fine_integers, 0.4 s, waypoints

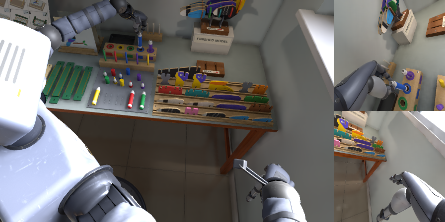R 436 -427 994, 0 0 -100, 100 0 0, 96, tips 15 -12 123, 21 106 124, 4 106 125, -13 107 122, -28 104 102. L 706 408 937, 4 9 -100, -100 1 -4, 2, tips 15 -34 124, 16 -57 125, 7 -45 63, -10 -43 56, -22 -42 51. Base. Camera 79 -320 1649, 44 34 -83, 69 -72 6
43650,-42681,99433,-22193,-22219,-4,9600,1493,-1202,12307,2112,10564,12424,394,10632,12533,-1255,10667,12163,-2816,10435,10224,70631,40838,93712,-21471,21665,493,215,1492,-3401,12397,1591,-5701,12531,652,-4529,6284,-992,-4282,5569,-2187,-4217,5087,0,0,0

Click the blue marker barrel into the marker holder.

43648,-42702,99430,-22194,-22220,-6,9600,1492,-1200,12307,2112,10562,12425,393,10631,12533,-1256,10666,12164,-2816,10434,10224,70684,40922,93088,-21591,21759,-7,0,1603,-4732,11947,1789,-4370,12046,649,-4525,6266,-1005,-4309,5559,-2150,-4216,5078,-1,1,-1
